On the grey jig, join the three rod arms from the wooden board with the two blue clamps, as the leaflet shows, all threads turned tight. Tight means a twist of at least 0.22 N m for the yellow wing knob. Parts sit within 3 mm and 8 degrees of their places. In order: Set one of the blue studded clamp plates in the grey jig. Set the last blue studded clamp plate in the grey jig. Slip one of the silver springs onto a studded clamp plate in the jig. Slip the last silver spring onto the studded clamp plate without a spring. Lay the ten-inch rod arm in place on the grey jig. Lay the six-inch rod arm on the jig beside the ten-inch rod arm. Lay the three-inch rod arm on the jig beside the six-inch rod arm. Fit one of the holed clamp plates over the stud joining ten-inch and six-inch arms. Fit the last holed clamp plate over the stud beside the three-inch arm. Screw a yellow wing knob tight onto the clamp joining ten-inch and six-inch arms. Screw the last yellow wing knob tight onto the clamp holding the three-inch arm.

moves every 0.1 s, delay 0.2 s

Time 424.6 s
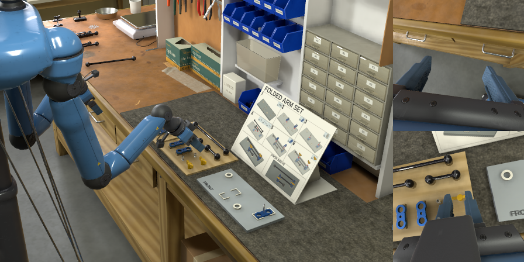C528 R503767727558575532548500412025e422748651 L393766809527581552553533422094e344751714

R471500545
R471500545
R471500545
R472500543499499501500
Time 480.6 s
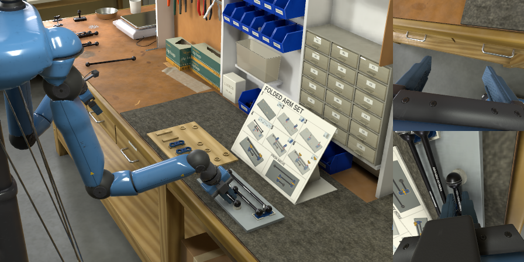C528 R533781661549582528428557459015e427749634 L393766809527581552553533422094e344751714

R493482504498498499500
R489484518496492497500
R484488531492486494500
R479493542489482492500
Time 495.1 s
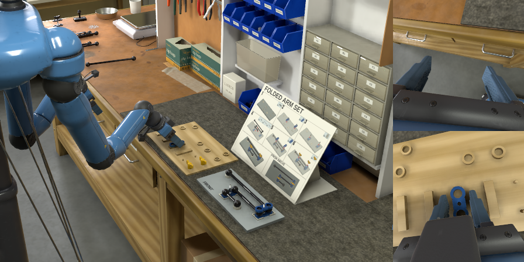C528 R485783759555578531549500413040e422743667 L393766809527581552553533422094e344751714

hold
hold
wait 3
R500494500
R500487499
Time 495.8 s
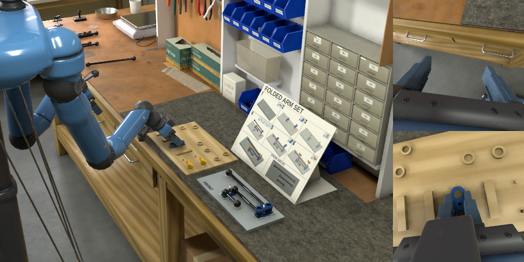C528 R485783759555578531549500413023e422743667 L393766809527581552553533422094e344751714

R502478497
R505473492
R512474480
R518479467
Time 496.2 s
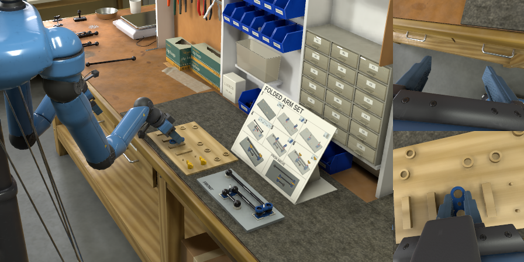C528 R486776758555578531549500413023e423743667 L393766809527581552553533422094e344751714

R523486459
R525492456
R526495455
R526497455
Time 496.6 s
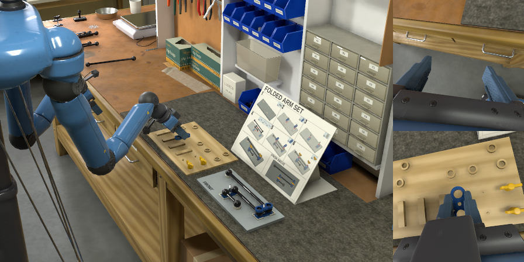C528 R493768746555578531549500413023e423745660 L393766809527581552553533422094e344751714

R525499455
R525500455
R526500455
R526500455
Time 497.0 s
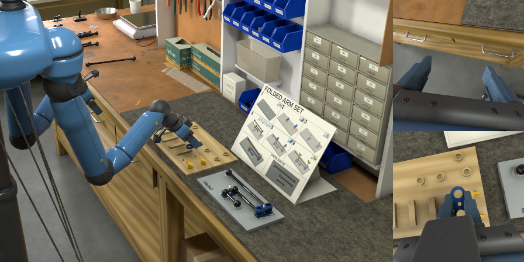C528 R504767726555578531549500413023e423748650 L393766809527581552553533422094e344751714

R525500455
R525500455
R525500456
R524501458
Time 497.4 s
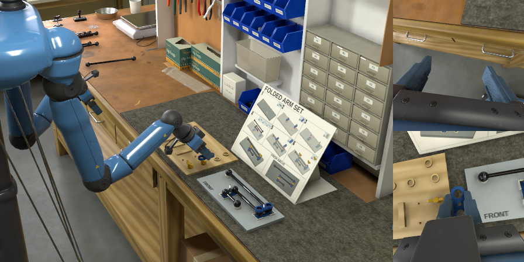C528 R516767706555578531549500413023e423749643 L393766809527581552553533422094e344751714

R523501460
R522502461
R520504464
R518505468
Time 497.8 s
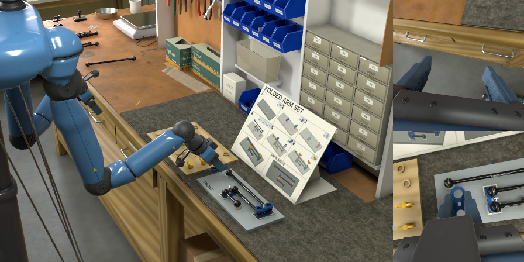C528 R528768685555578531549500413023e426749639 L393766809527581552553533422094e344751714

R512507478
R506507488
R502504495
hold
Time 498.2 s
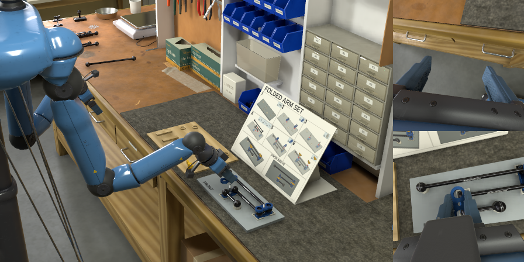C528 R534770673555578531549500413023e428749637 L393766809527581552553533422094e344751714

hold
R500503501
R501506501
R501506500
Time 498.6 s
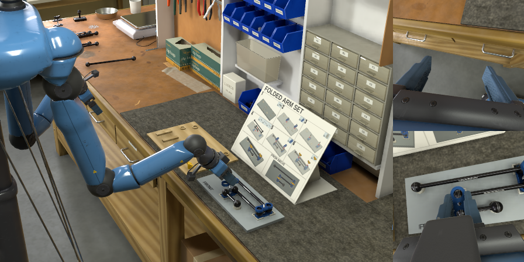C528 R535771672555578530549500413023e428749637 L393766809527581552553533422094e344751714

R500505500
R499503500
hold
R500500500
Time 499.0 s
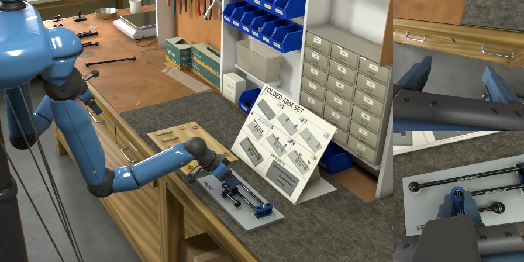C528 R535774672555578530549500413023e427749637 L393766809527581552553533422094e344751714

hold
hold
R500502500
R500506500
R499508500
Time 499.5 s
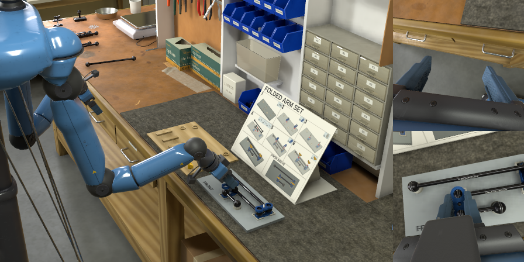C528 R535775672555578530549500413023e427749637 L393766809527581552553533422094e344751714

R499507500
hold
hold
R500500500500500500511
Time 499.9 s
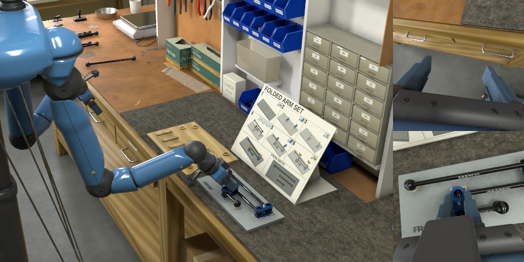C528 R535777672555578530549500413023e427749637 L393766809527581552553533422094e344751714

hold
hold
hold
hold
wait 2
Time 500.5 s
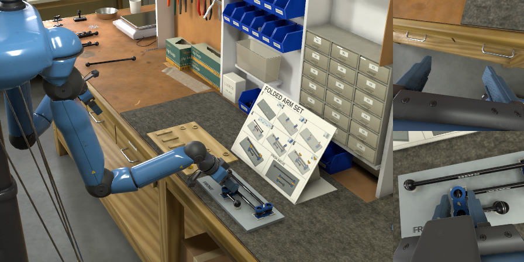C528 R535777672555578530549500413034e427749637 L393766809527581552553533422094e344751714

hold
R497495498
R493489496500500500524
R491485495
R490483496
R489486504499500503500
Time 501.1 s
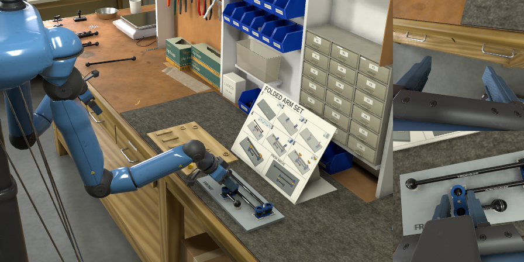C528 R533775672555578530549500413034e426749636 L393766809527581552553533422094e344751714

R488491514497500506500
R482495527494500510500
R475498537493500513500
R470500542492500515500
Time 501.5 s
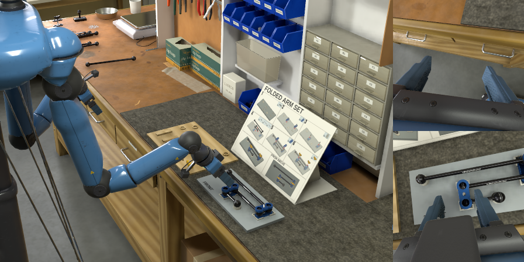C528 R527769675550582528548500413058e427749638 L393766809527581552553533422094e344751714

R468501543491500516500
R468501543491500516500
R469502543491499516500
R470504541492499516500
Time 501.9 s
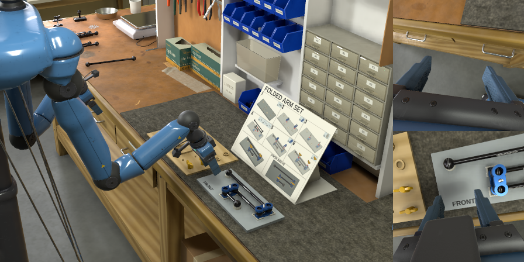C528 R514769693530594516548500412058e434746648 L393766809527581552553533422094e344751714

R472507538493500515500
R475512533493500513500
R480516527495500510500
R488516516497500506500
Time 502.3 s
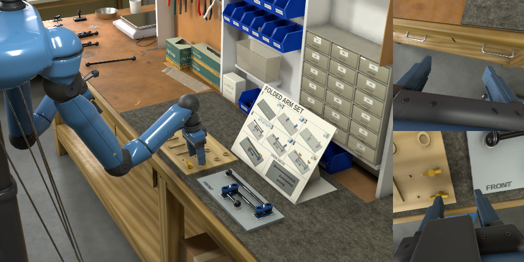C528 R501772711508600504549499413058e440740661 L393766809527581552553533422094e344751714

R494513506
R498507501
hold
hold
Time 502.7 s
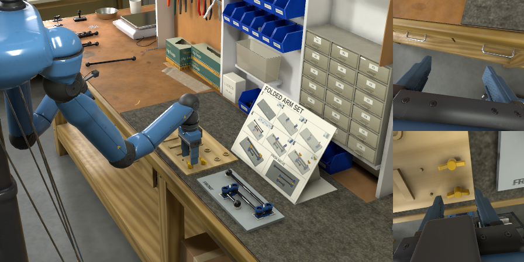C528 R497778717501600499549499413058e441739664 L393766809527581552553533422094e344751714

hold
R500504501500500501500
R500509501
R501513500
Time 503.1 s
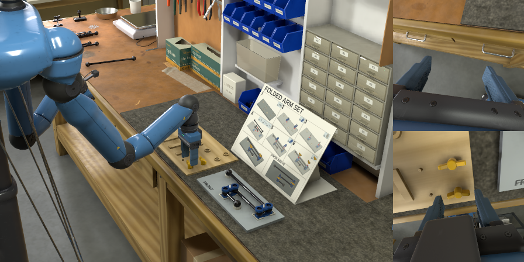C528 R497779717501600500549500413058e440739663 L393766809527581552553533422094e344751714

R500514499
R500512499
R500508500
R500503500
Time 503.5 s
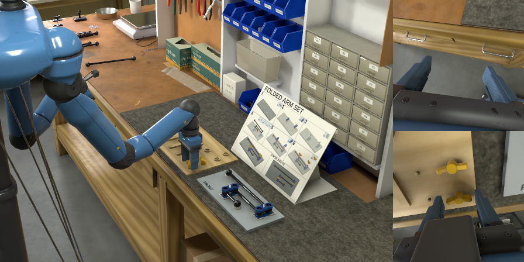C528 R497784717500600500549500413058e440740663 L393766809527581552553533422094e344751714

hold
R500500500500499500460
R500500500500499500460
R500500500500500500460
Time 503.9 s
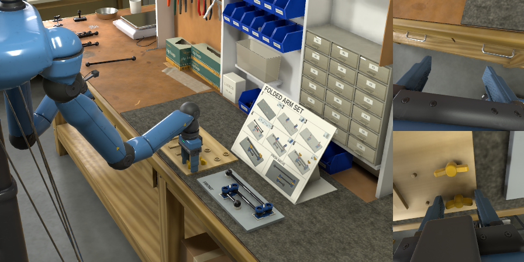C528 R497786717500600500549500413058e440740663 L393766809527581552553533422094e344751714

hold
hold
R500499500500500500460
R500499500500500500490
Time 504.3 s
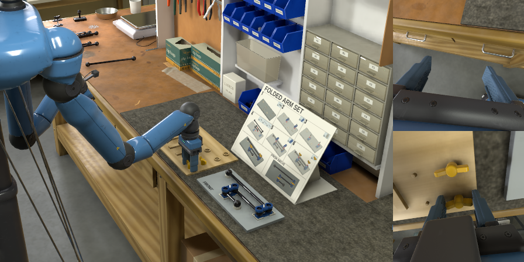C528 R497786717500600500549500413045e440740663 L393766809527581552553533422094e344751714

R499500499500500500490
R499500499500500500490
hold
hold
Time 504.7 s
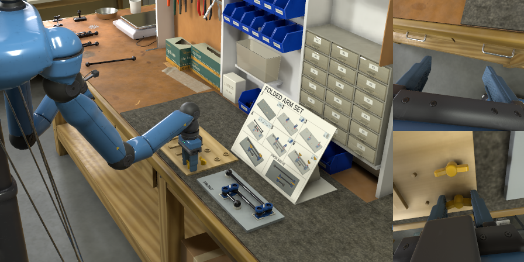C528 R497786717500600500549500413045e440740663 L393766809527581552553533422094e344751714

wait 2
R500493500
R501486500
R503475498501498499500
R505467494501494497500
R512469486502487494500
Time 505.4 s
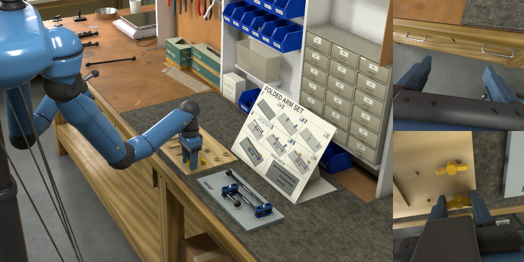C528 R497783717500600500549500413045e440740663 L393766809527581552553533422094e344751714

R520475479502481490500
R525484475502477488500
R528491473501475486500
R528496472500474485500
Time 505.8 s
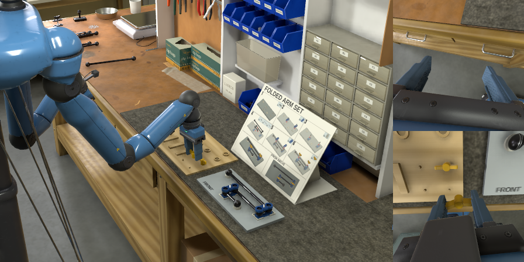C528 R504769710511599505568496426045e440741658 L393766809527581552553533422094e344751714

R528498472498474485500
R528499471496473486500
R528499470495473487500
R528499469493473488500
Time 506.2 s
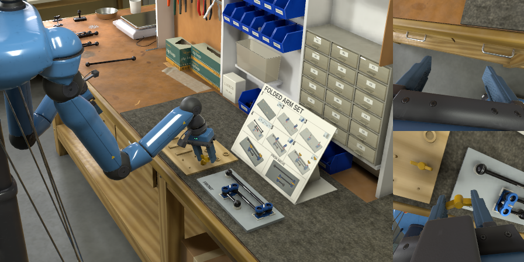C528 R515768699527596511587481454045e438744652 L393766809527581552553533422094e344751714

R528499468491473490500
R528499468490473493500
R528499468489473495500
R526500468488473497500
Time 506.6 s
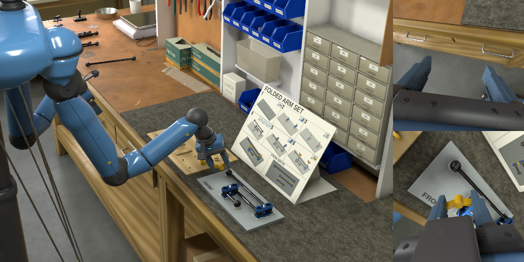C528 R527767686538591515593462495045e438745646 L393766809527581552553533422094e344751714

R526500468488473499500
R525501468487472502500
R523500468487473504500
R522500469488473507500
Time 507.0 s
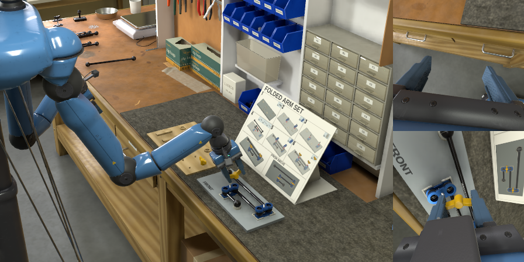C528 R539767671536592515583461539045e447742643 L393766809527581552553533422094e344751714

R522500469489474508500
R522501469490474509500
R520502470490474510500
R519503473492476510500
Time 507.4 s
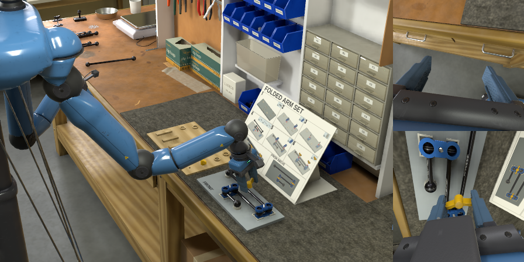C528 R550768657521597510562479576045e461733640 L393766809527581552553533422094e344751714

R517505476494479509500
R511507483496485506500
R505507491498491503500
R502504496
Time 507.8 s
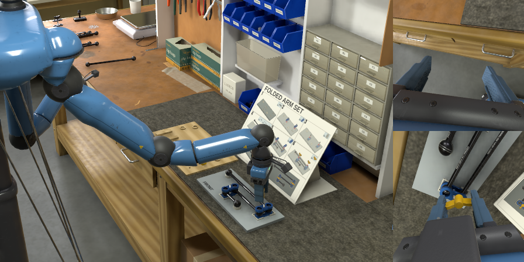C528 R558770645503600503532497595045e477719637 L393766809527581552553533422094e344751714

hold
R499500500
R499501500500500501500
hold
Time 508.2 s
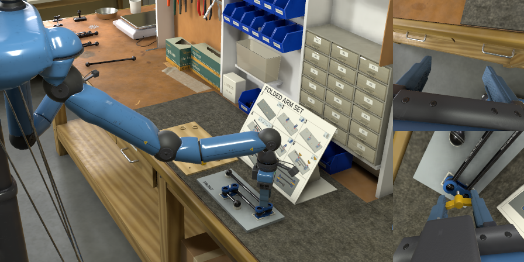C528 R560772643500600501525499597045e480716637 L393766809527581552553533422094e344751714

hold
R500502500
R499505500
R499507500
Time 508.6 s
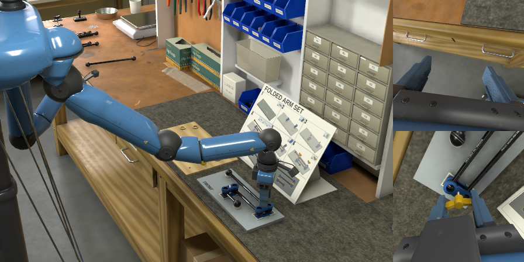C528 R560772643500600501525499597045e480715637 L393766809527581552553533422094e344751714

R499507500
hold
R500501500
hold
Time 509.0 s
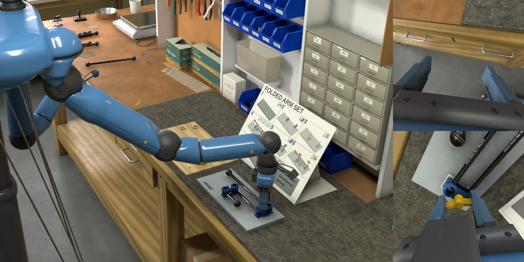C528 R559775643500600501525499597045e480716637 L393766809527581552553533422094e344751714

hold
R500500500499522500500
R500500500499544500500
R500500500500551500500
R500500500500551500500
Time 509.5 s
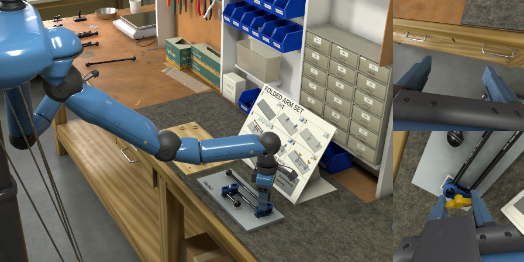C528 R560775643500600500546500589045e480716637 L393766809527581552553533422094e344751714

R500500500500551500500
R500500500500551500500
R500500500500551500500
R500500500500551500500
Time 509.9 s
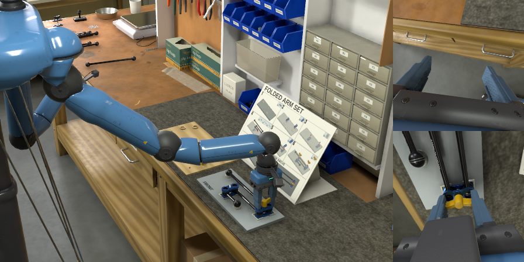C528 R560775643500600500595500530045e480716637 L393766809527581552553533422094e344751714

R500500500500551500500
R500500500500551501500
R500500500500552501500
R500500500500552500500
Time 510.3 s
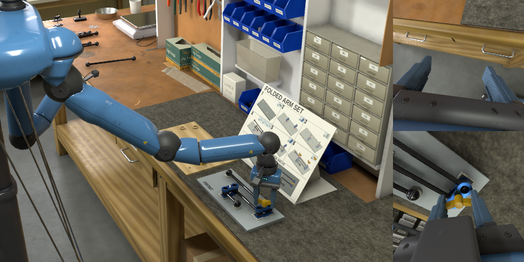C528 R560775643500600500589499455045e480715637 L393766809527581552553533422094e344751714

R500500500500551500500
R500500500500551500500
R500500500500551500500
R500500500500551500500
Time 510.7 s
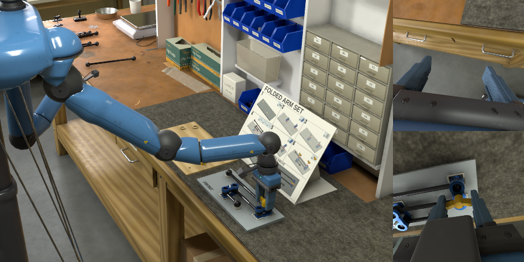C528 R560775643500600500531500405045e480715637 L393766809527581552553533422094e344751714

R499500500500551500500
R499500500500552500500
R499500500500552500500
R499500500500551500500
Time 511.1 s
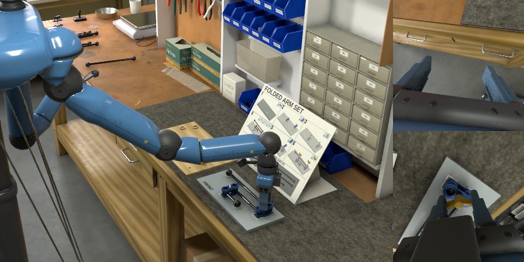C528 R560775642500600500454500411045e480715637 L393766809527581552553533422094e344751714

R500500500500551500500
R500500500500551500500
R499500500500551500500
R499500500500548500500
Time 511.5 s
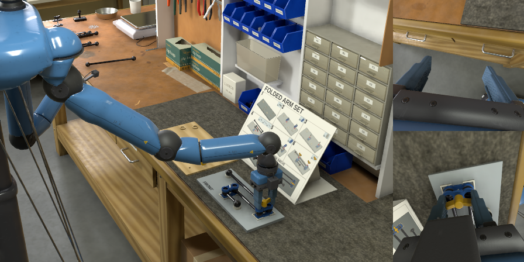C528 R560775642500600500408500460045e480715637 L393766809527581552553533422094e344751714

R500500500500530500500
hold
hold
R500500501500500500500
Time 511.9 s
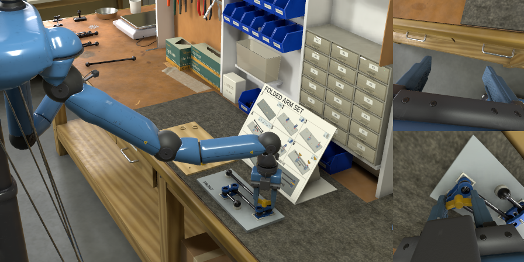C528 R560775642500600500403500524045e480715637 L393766809527581552553533422094e344751714

hold
R500500500500500500510
hold
hold
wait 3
